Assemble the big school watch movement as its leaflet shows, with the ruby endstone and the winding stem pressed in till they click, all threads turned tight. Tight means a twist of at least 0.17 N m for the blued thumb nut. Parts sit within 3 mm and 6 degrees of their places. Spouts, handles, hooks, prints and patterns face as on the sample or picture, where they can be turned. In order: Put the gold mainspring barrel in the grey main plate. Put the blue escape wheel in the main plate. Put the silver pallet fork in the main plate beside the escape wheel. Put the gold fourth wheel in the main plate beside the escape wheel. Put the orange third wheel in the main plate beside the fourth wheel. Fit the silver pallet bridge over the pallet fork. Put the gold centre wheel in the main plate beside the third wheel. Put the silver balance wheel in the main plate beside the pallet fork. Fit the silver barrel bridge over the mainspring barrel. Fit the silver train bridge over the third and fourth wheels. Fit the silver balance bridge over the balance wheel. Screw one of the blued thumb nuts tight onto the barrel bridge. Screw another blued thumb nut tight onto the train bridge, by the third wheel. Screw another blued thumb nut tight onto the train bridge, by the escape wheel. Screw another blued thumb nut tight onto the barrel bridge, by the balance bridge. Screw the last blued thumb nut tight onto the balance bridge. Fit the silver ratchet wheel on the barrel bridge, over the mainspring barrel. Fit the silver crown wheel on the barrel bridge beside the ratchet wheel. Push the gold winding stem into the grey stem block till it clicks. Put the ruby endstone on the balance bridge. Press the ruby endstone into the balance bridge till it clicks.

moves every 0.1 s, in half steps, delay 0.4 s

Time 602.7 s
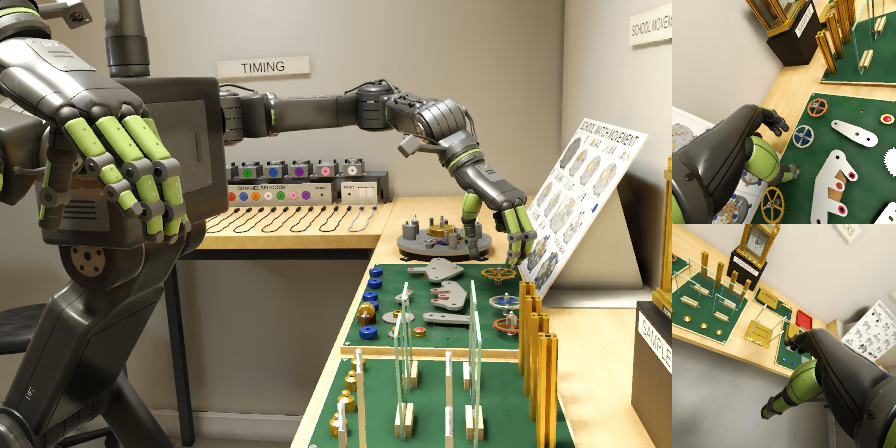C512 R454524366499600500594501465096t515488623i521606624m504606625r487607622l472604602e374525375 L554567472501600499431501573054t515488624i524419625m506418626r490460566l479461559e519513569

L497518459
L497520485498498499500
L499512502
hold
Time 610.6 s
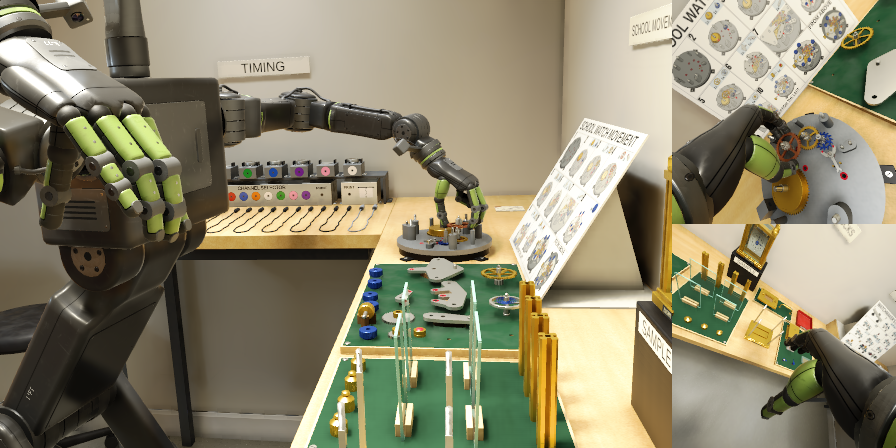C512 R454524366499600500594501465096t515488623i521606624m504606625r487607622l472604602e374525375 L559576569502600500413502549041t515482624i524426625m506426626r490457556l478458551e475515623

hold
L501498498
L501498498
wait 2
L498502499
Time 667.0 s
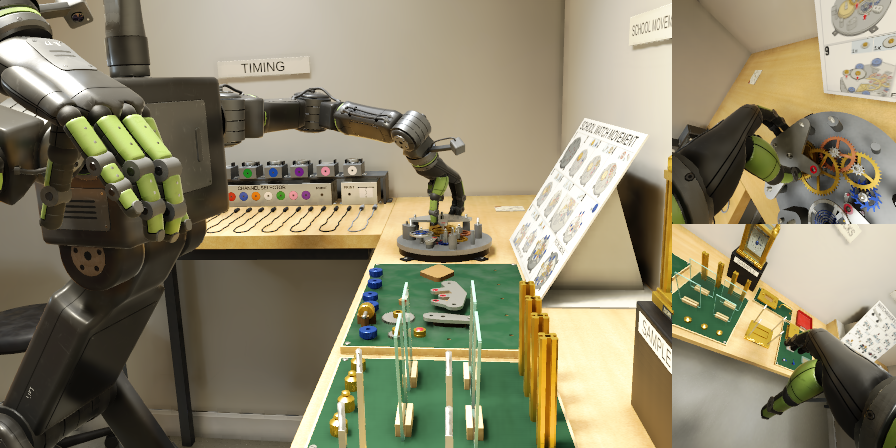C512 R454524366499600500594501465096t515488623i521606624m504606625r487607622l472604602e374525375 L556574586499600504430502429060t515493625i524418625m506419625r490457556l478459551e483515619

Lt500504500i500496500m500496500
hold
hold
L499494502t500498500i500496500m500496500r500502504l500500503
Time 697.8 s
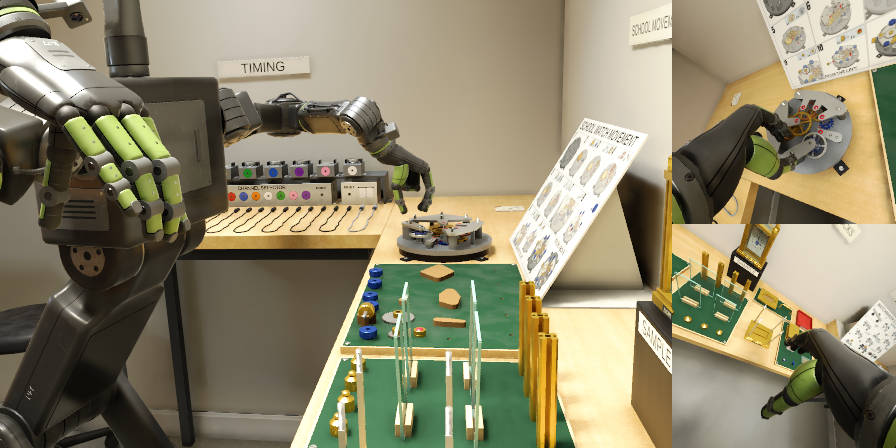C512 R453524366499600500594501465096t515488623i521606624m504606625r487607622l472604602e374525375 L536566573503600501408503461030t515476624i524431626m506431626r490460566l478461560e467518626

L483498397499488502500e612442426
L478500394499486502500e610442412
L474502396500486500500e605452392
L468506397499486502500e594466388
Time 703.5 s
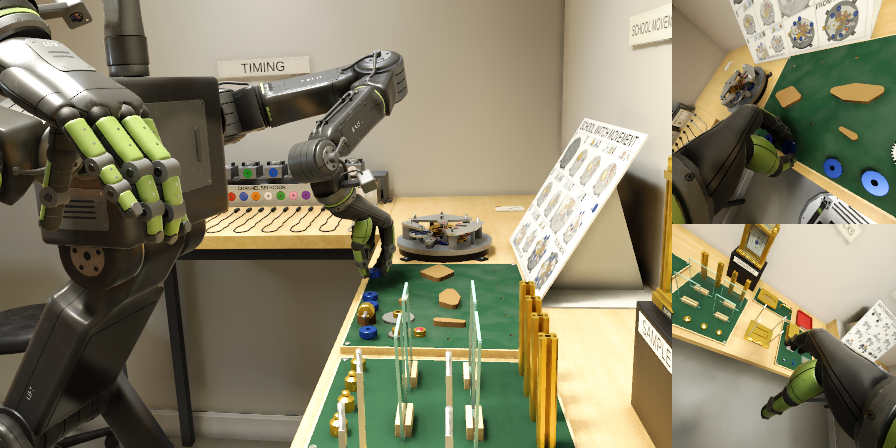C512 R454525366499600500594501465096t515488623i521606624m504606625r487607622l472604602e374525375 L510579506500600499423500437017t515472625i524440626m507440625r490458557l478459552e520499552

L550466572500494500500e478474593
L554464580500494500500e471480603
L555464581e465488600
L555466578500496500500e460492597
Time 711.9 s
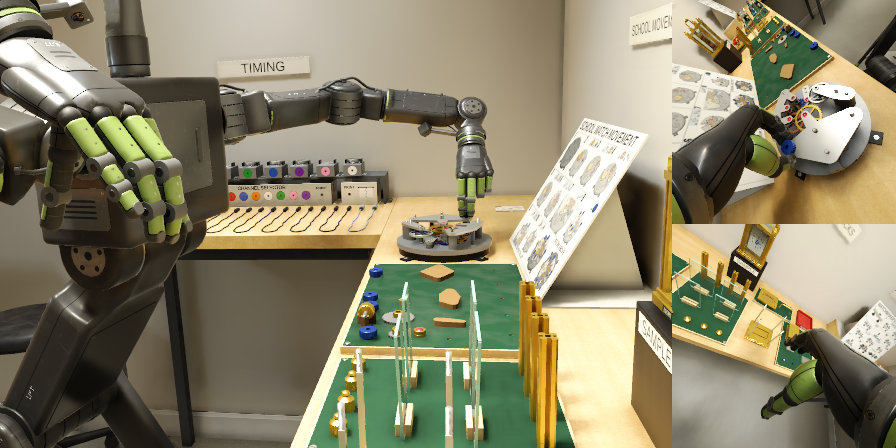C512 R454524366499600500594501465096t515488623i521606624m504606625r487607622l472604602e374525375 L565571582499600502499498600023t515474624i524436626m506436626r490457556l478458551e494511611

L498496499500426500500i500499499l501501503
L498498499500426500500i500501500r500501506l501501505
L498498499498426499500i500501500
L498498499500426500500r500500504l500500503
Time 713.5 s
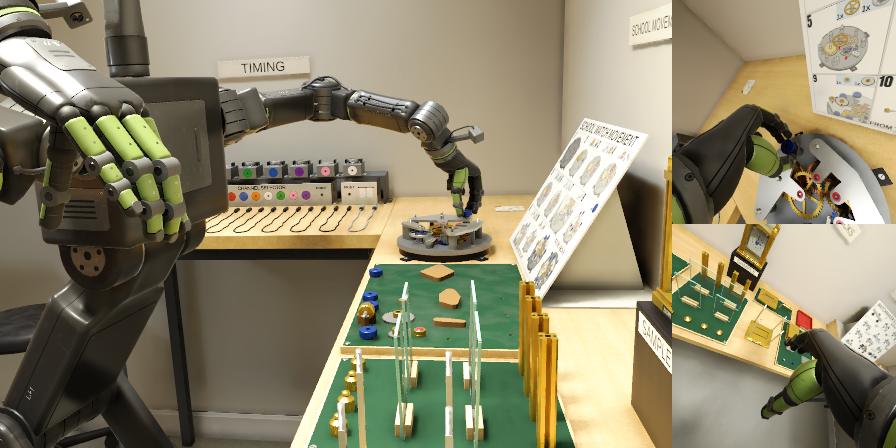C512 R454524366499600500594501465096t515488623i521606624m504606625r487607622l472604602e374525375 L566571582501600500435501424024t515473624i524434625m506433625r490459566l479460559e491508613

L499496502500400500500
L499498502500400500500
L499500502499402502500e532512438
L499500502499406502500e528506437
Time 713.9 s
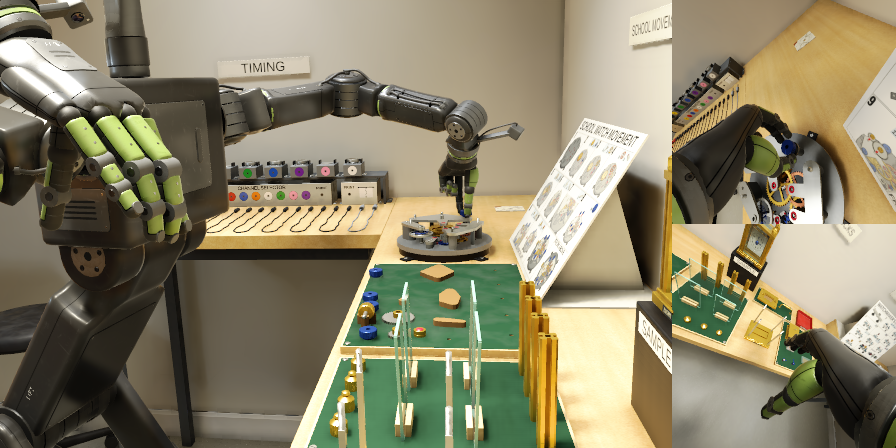C512 R454525366499600500594501465096t515488623i521606624m504606625r487607622l472604602e374525375 L566571582501600501514501401024t515473624i524434625m506433625r490459566l479460559e507506595

L499496502500438500500
L497496503501478498500
hold
L497498503
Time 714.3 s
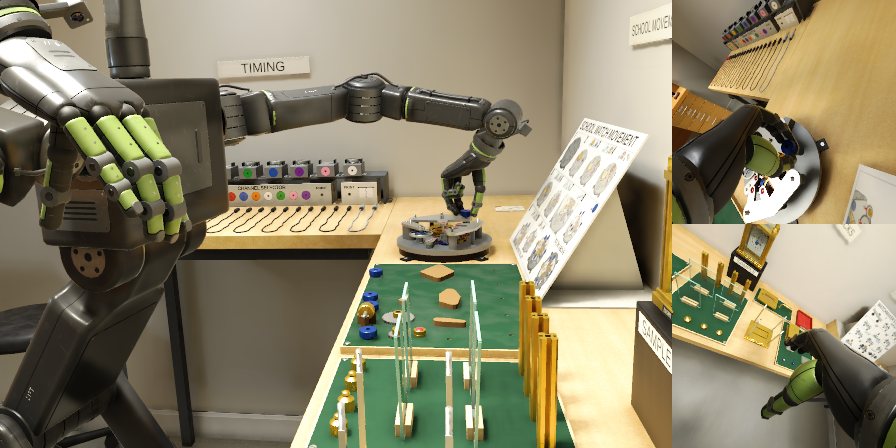C512 R454524366499600500594501465096t515488623i521606624m504606625r487607622l472604602e374525375 L566571582499600501572501430024t515473624i524434625m506433625r490459566l479460559e513509585

Lt500495500i500505500m500505500
hold
L499498502500502500500t500499500i500505500m500505500
L499498502500508500500i500501500
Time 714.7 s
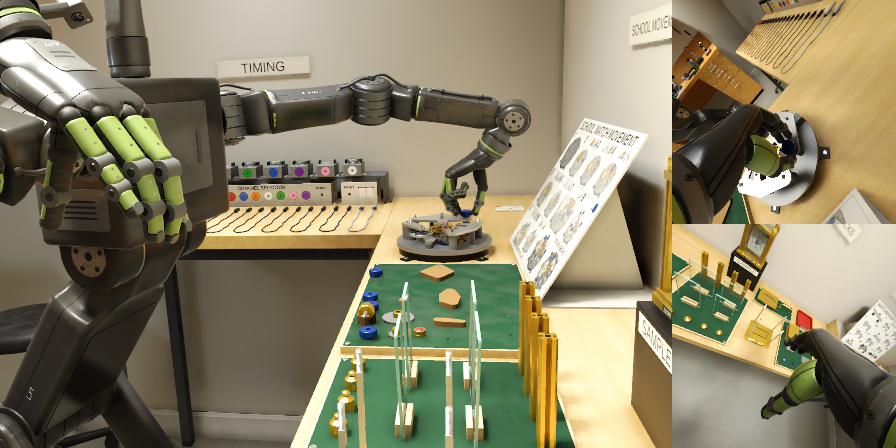C512 R454524366499600500594501465096t515488623i521606624m504606625r487607622l472604602e374525375 L566571582500600502588501453024t515473625i524434625m506433625r490459566l479460559e515510581

L499498502500518500500t501494498i499503499m500502499r500500499
L499500502500550500500t501488497i499504498m500504498r500500497l500500498
L499500502500584500500t500490498i499504499m500503498e478472544
L497498503500600500500t500492498r500500497l500500497
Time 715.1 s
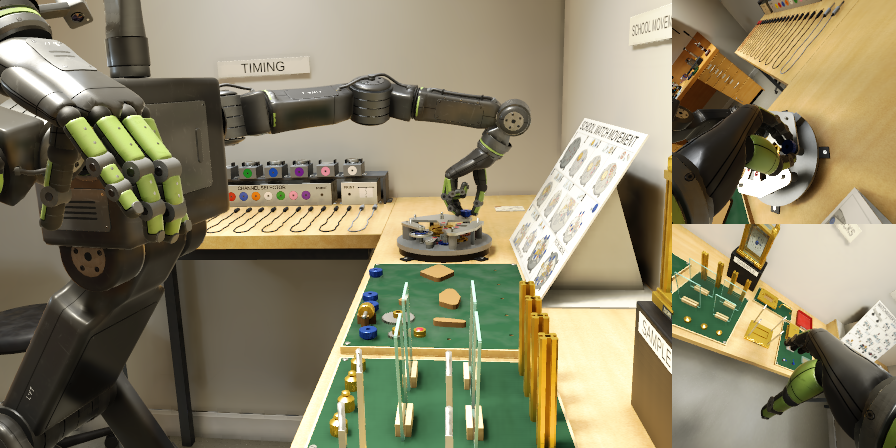C512 R454524366499600500594501465096t515488623i521606624m504606625r487607622l472604602e374525375 L566571582500600502587501451019t515472625i524437626m506437626r490459566l479460559e515509581

L497498503500604500500t500492498i499505499m500504499r500500497
L499498502500604500500t500490497r500500497l501499498e457482563
L499498502500604500500t500489497m500504498r500500497l501499498
L497500500500606500500r500500497l501499498
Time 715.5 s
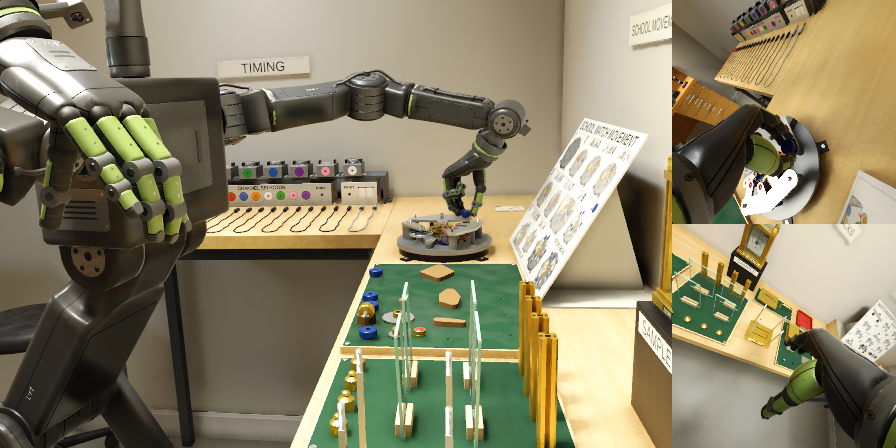C512 R454524366499600500594501465096t515488623i521606624m504606625r487607622l472604602e374525375 L566571582500600501557501418017t516470624i524437625m506438625r490459564l479460557e511505589

L499500502500604500500t499489497l500500498
L499498502500604500500r500499497l500500498
L499498502500606500500
L499498502498606499500
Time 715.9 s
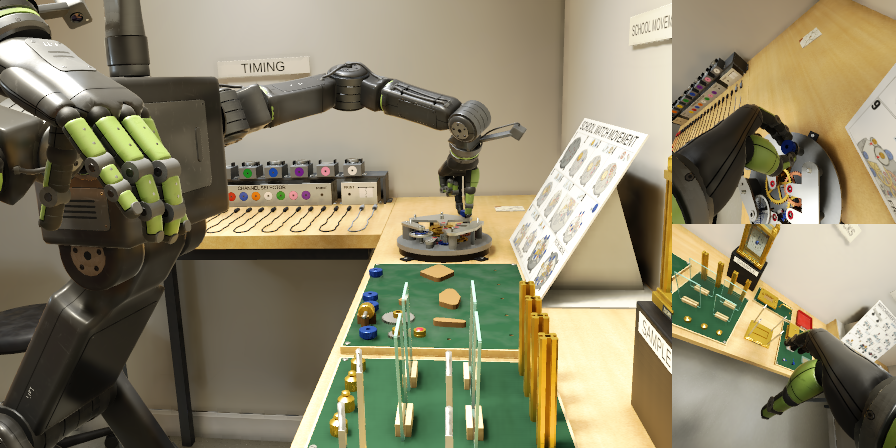C512 R454524366499600500594501465096t515488623i521606624m504606625r487607622l472604602e374525375 L566571582500600501491501400017t516470624i524438626m506438625r490459561l479460555e503503600

L499498502498602499500r500499499l500499499
L499498502500596500500
L499498502500586500500
L500498500498580499500i499506498r499499499
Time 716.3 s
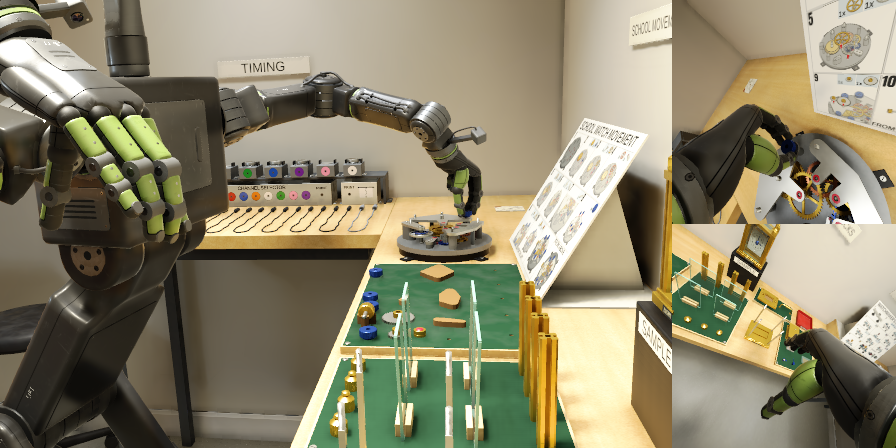C512 R454524366499600500594501465096t515488623i521606624m504606625r487607622l472604602e374525375 L566571582500600501423501436017t516470624i524437626m506438625r490459558l479459552e488508615

L500498500497576500500
L499498502500572500500
L500498500500572500500
L500498500500574500500
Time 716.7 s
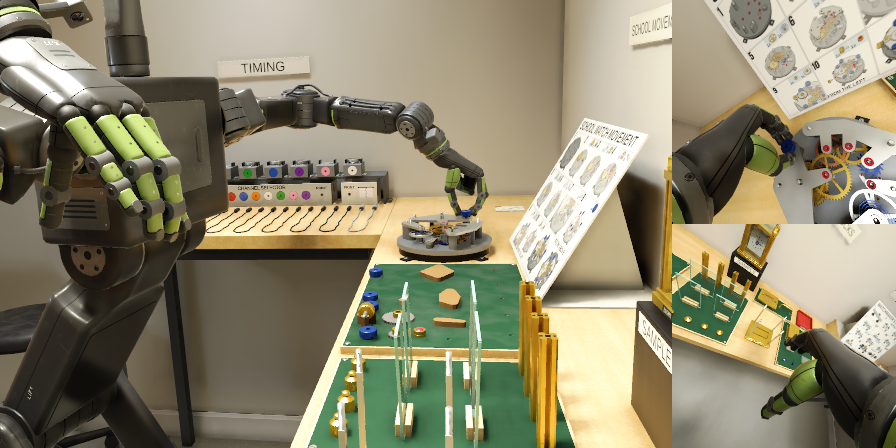C512 R454524366499600500594501465096t515488623i521606624m504606625r487607622l472604602e374525375 L566571582500600502400500503017t515469624i524437626m506437625r490458557l478458551e476514623

L500498500500576500500
L499498502501578498500
L499498502500584497500t499491498e558480460
L500498500500588500500
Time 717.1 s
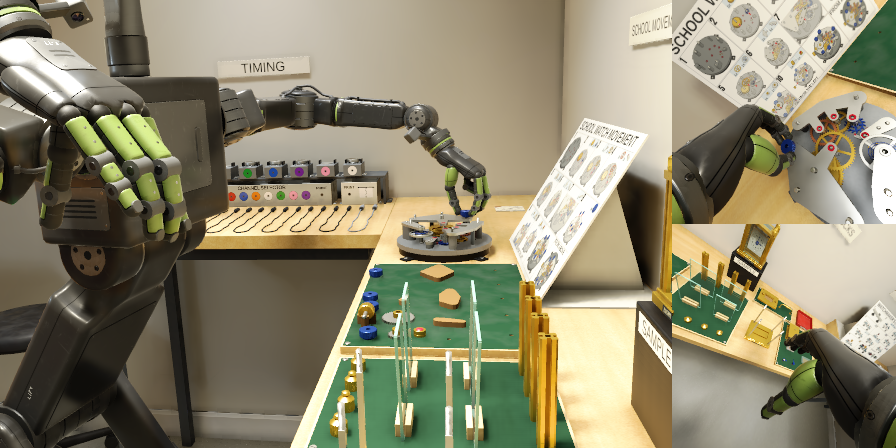C512 R454524366499600500594501465096t515488623i521606624m504606625r487607622l472604602e374525375 L566571582499600501421498561017t515469624i524437625m506438625r490457556l478458551e478513621

L500496500500594500500
L498498499500592500500
L498498499500562500500
L497498500500524500500
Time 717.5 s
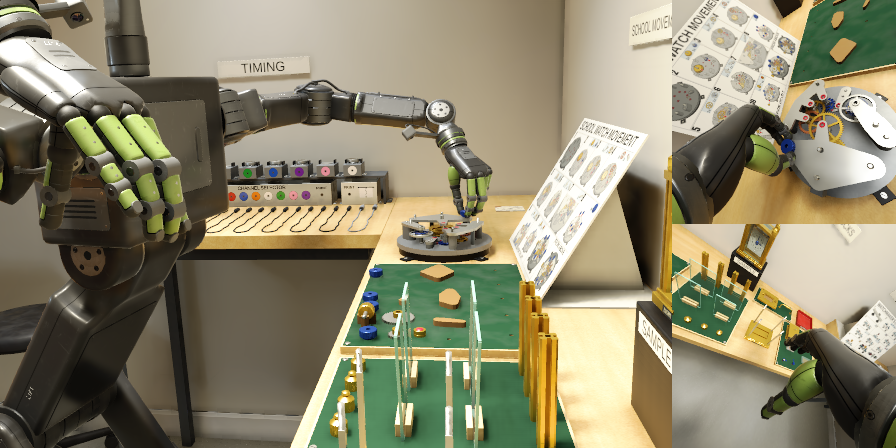C512 R454524366499600500594501465096t515488623i521606624m504606625r487607622l472604602e374525375 L565571582499600501462499592017t515469624i524437625m506437625r490457556l478458551e487510616

hold
hold
L497498500500490500500t498492498i500505499m500504499
L497498500500476500500t500497499i500502499m500501499
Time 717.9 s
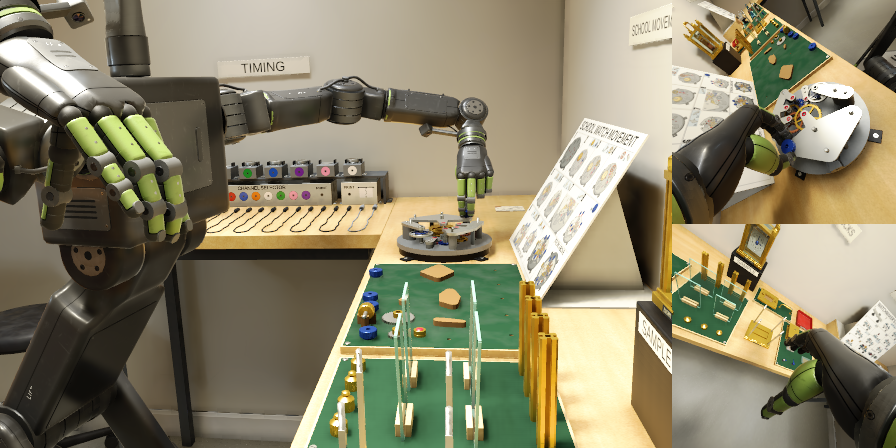C512 R454524366499600500594501465096t515488623i521606624m504606625r487607622l472604602e374525375 L566571582498600501522500598017t515469625i524437625m506438625r490457556l478458551e503510602

L499498502500448500500t500501500i500499500m500499500
L499498502500420500500t501503500i499496500m500497500
L499498502500412500500
L497498500500414500500
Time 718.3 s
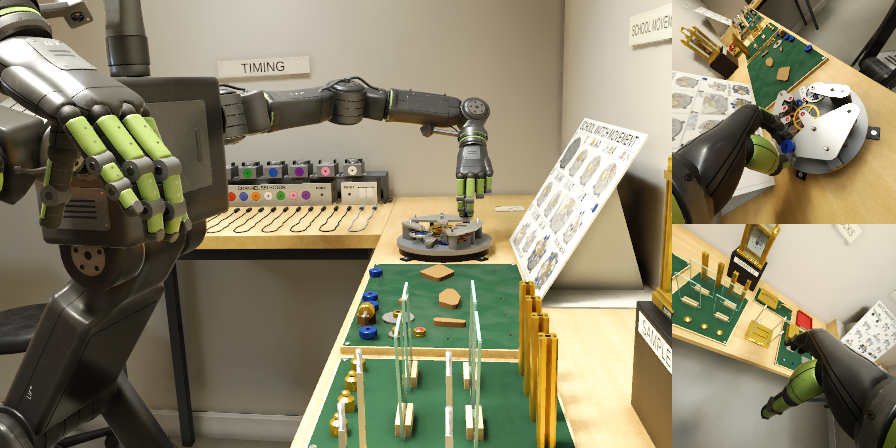C512 R454524366499600500594501465096t515488623i521606624m504606625r487607622l472604602e374525375 L565571582499600501517500598017t514470625i524438625m506437625r490457556l478458551e500510605

L498498499500418500500
L498496499498420499500
L498496499498424499500r500501502l500501502
L498498499500426500500r501503503l501503503
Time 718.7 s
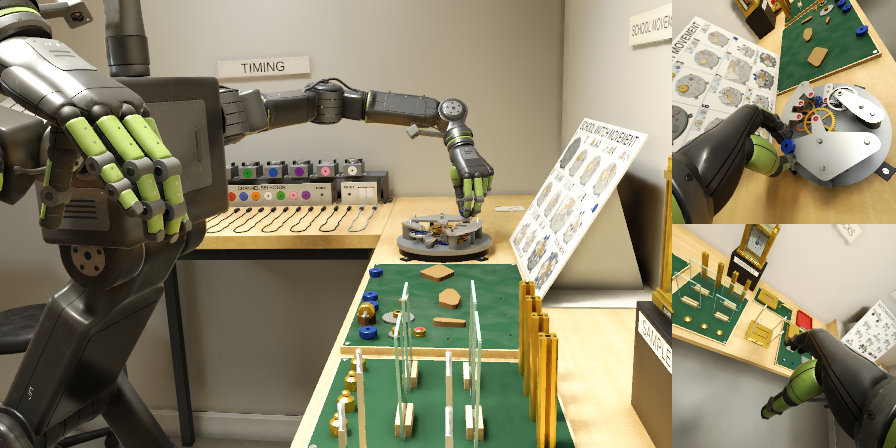C512 R454524366499600500594501465096t515488623i521606624m504606625r487607622l472604602e374525375 L566571582498600501469498595023t515472625i524434625m506435625r490457556l478458551e489511615

L500498500500424500500r500502506l501502505
L499500502500424500500r500501504l500501503
L499500502500422500500r500500503l500500502
L500498500500420500500r500500502l500500502
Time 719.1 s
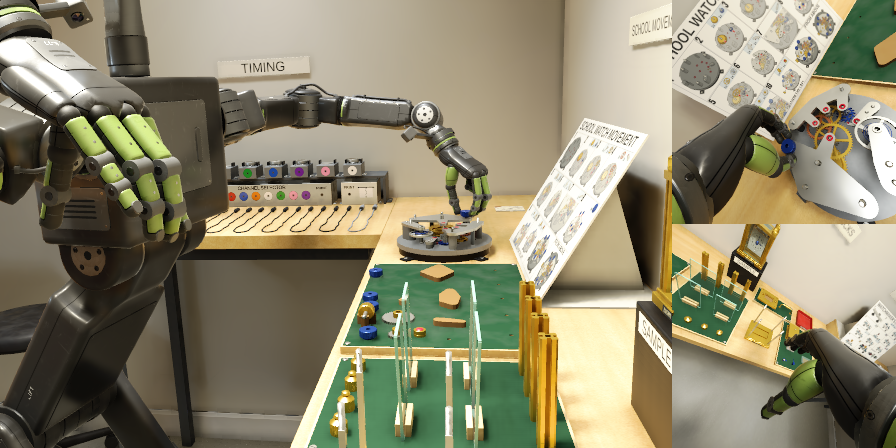C512 R454524366499600500594501465096t515488623i521606624m504606625r487607622l472604602e374525375 L566571582499600501417499556024t515473625i523434625m506434625r490458557l478459552e476514623

L500498500500416500500r500500502
Re501500498 L502498501500406500500r500500502e552476470
L503498500500398500500r500500502l501500502
L502494501501396498500r500500502
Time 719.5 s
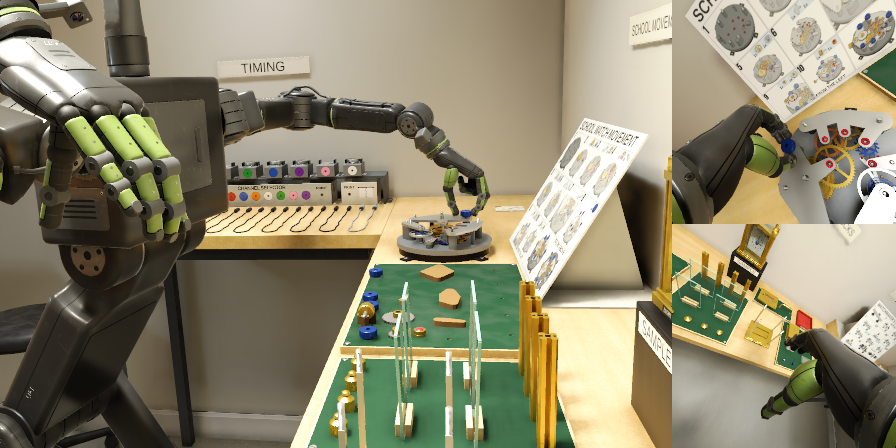C512 R454524366499600500594501465096t515488623i521606624m504606625r487607622l472604602e374525375 L566571582500600501400499502024t515473625i523434625m506434625r490460562l478461556e477514622

L499500502502394501500
L500500500500394503500
L500500500499394502500e570486426
L499500502499394502500
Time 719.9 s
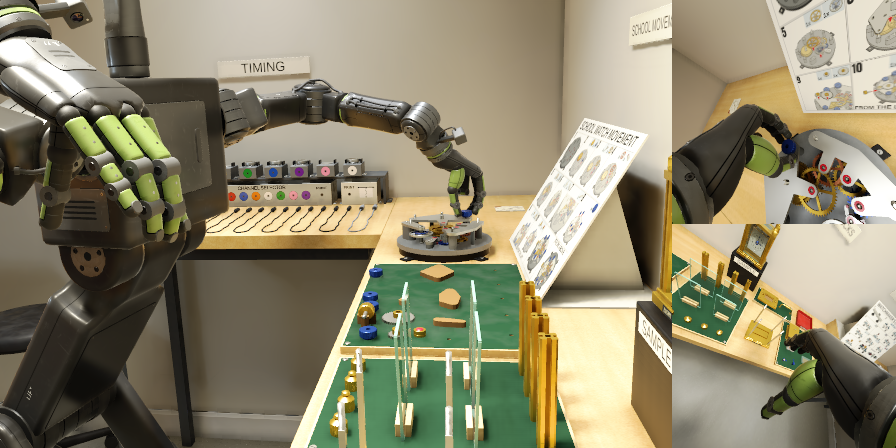C512 R454524366499600500594501465096t515488623i521606624m504606625r487607622l472604602e374525375 L566570582501600500423501436024t515473625i523434625m506434625r490460565l479461559e490509614

L497498500500394500500
L497498500500394500500
L499498502499396502500e541514433
L499500502499396502500e538510431
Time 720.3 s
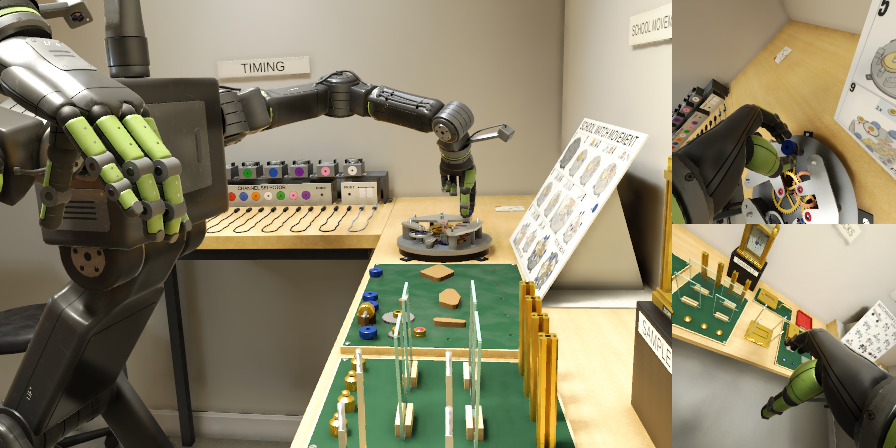C512 R454524366499600500594501465096t515488623i521606624m504606625r487607622l472604602e374525375 L566571582501600501482501402024t515473625i523434625m506434625r490460566l479461559e501506603

L499498502500402500500e528508437
L499496502500440500500
L497496503500480500500m500499500
hold
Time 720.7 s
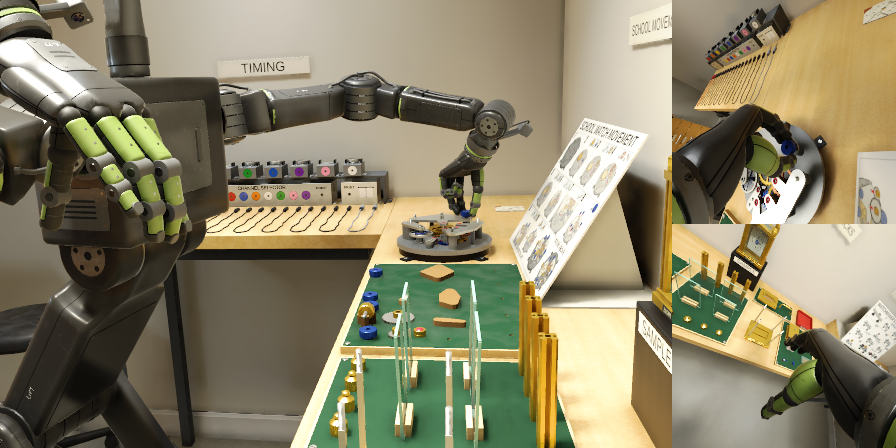C512 R454525366499600500594501465096t515488623i521606624m504606625r487607622l472604602e374525375 L566571582500600501565501424024t515473625i523434625m506434625r490460566l479461559e514509585

hold
hold
hold
Lt500494500i500505500m500505500
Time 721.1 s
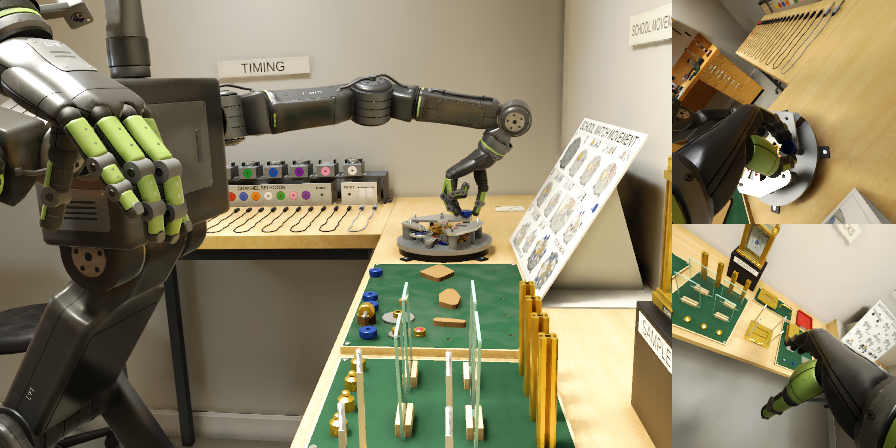C512 R454524366499600500594501465096t515488623i521606624m504606625r487607622l472604602e374525375 L566571582499600501588502453024t515473625i523434625m506434625r490460566l479461559e516510580

L499500502500502500500
L499498502500508500500t500499500i500505500m500505500
L497498500500520500500t500497499i500501500m500501500
L499500502500554500500t500492498i500503499m500502499r500500499
L499498502501586498500t501488497i499505498m500504498r500500497l500500497e474470548
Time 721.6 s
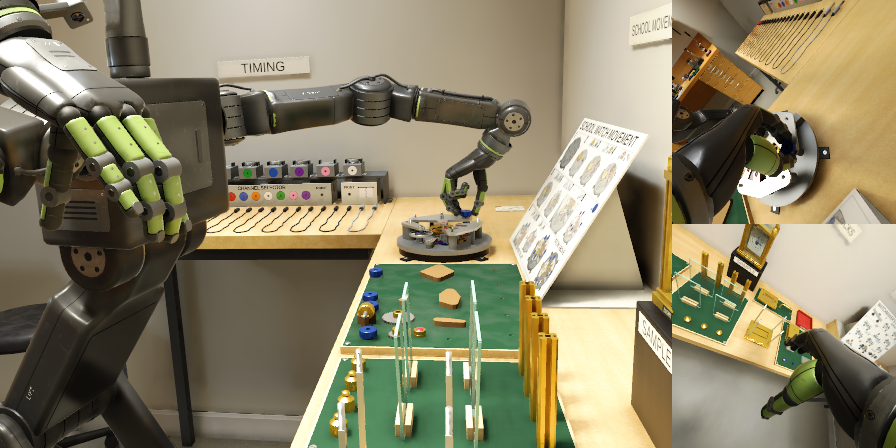C512 R454524366499600500594501465096t515488623i521606624m504606625r487607622l472604602e374525375 L566571582499600501588501452019t515471625i523437626m506436625r490460566l479461559e516510580

L497498500498602499500t500488497
L496498502500606500500m500505498r500500497l501500497
L497498503500604500500r500500497l501499498e457484563
L497498503500604500500i500505499l501499498
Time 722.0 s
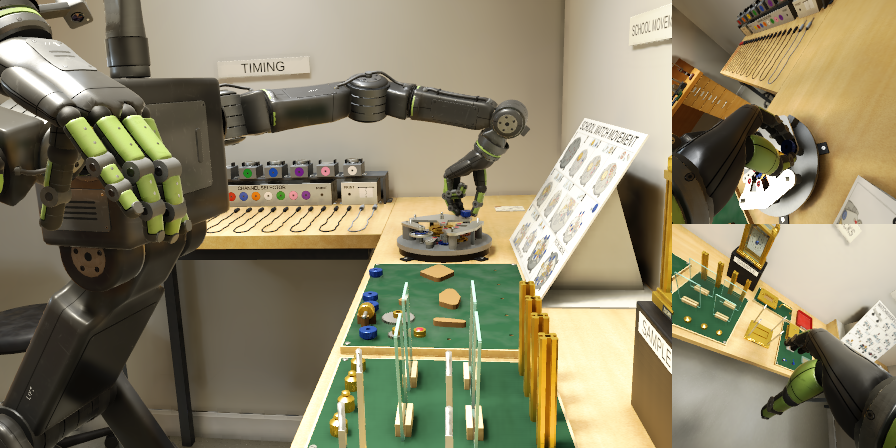C512 R454524366499600500594501465096t515488623i521606624m504606625r487607622l472604602e374525375 L566571582499600502570502429018t516470625i524438626m506437625r490460565l479461559e514508583

L497498500500604500500r500500497l500500498
L499498502500606500500l500500498
L499498502500606500500t499489497r500499497l500500498
L497498503498606499500
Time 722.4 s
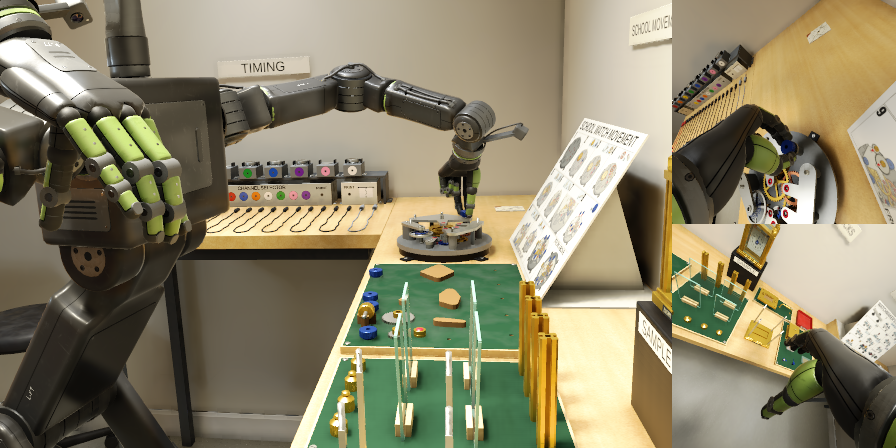C512 R454525366499600500594501465096t515488623i521606624m504606625r487607622l472604602e374525375 L566571582500600501489501401017t516470625i524438625m506438625r490460561l479460555e503503600

L499498502498604499500l500499498
L499498502498602499500r499499498
L499498502498594499500
L500498503498584499500
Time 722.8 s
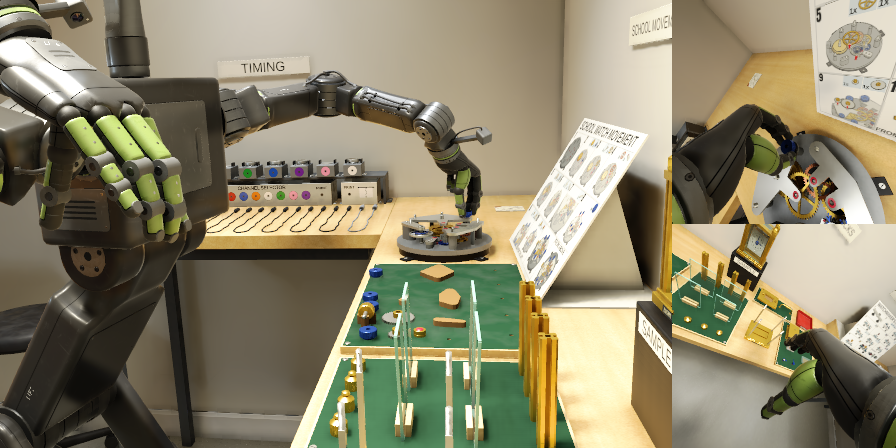C512 R454524366499600500594501465096t515488623i521606624m504606625r487607622l472604602e374525375 L566571582500600501422500438016t516469625i524438626m506438625r490459558l479460553e488508615

L499498502498580499500t499490497r500498499l500499499
L499498502500576500500
L502498501500574500500
L502498501498572499500
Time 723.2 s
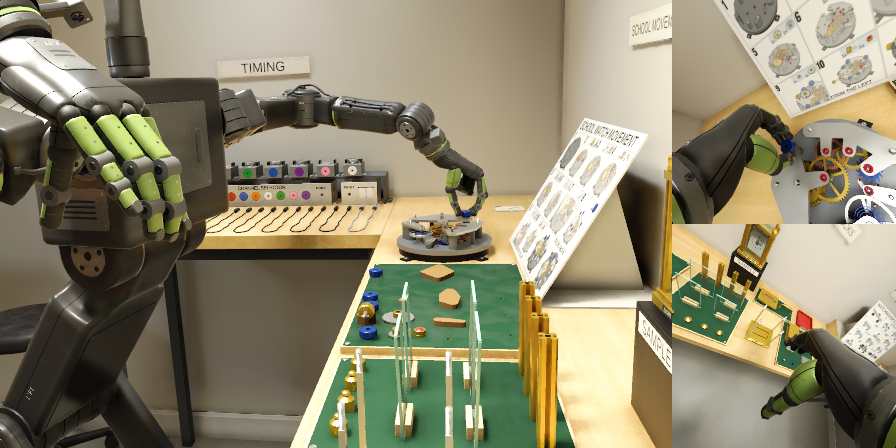C512 R454524366499600500594501465096t515488623i521606624m504606625r487607622l472604602e374525375 L566571582499600501400499504016t516469624i524438626m506437625r490459556l478459551e476514623

L499498502500572497500
L499498502501576498500
L502498501502580501500e555476464
L500498500500586500500
